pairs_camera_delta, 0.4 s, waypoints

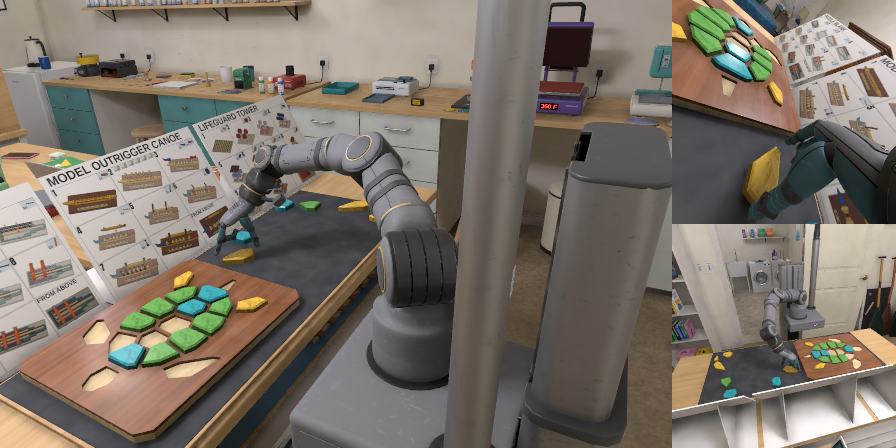R -231 54 1157, 4 90 43, -92 19 -33, 58, tips 12 -9 104, 13 87 105, 5 37 62. Base. Camera 589, -4 -90 -44

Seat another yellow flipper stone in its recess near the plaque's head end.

position x=+1 y=+18 z=+7 rotation rx=+0.4 ry=+0.1 rz=-0.3 grip=-1 thumb thumb_x=+0 thumb_y=+0 thumb_z=+0 index index_x=+0 index_y=-1 index_z=+1 middle middle_x=+0 middle_y=+0 middle_z=+0 | base forward=+0 left=+0 turn_left=+0.0
